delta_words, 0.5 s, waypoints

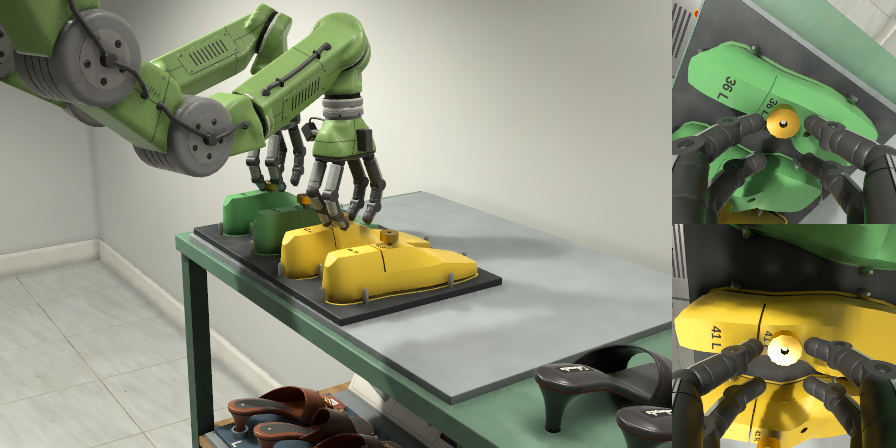R 16 370 1250, 4 100 -6, 73 1 68, 33, tips 19 -24 147, 18 24 147, -18 24 147, -18 -24 147. L -100 367 1459, 6 100 -3, 44 0 90, 31, tips 18 24 147, 18 -24 146, -18 -23 146, -18 23 147. Base. Camera 474, 0 29 96, 100 0 0

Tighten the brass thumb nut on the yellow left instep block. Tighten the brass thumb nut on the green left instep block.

R right 0i500500500m500500499r500500500 L right 1 away 6 ccw 20 close 23t500493499i500507500m500505500r500494500 B500500500
